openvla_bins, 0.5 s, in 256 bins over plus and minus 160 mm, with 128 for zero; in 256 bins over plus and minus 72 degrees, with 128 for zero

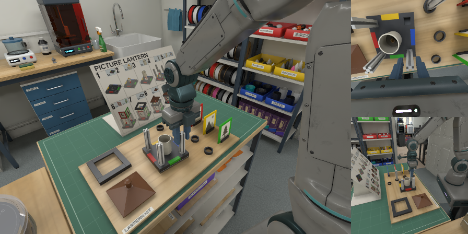R 20 68 592, 3 82 58, 80 -36 48, 28. Camera 492, -2 -82 -57

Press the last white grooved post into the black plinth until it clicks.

123 70 115 127 125 126 66
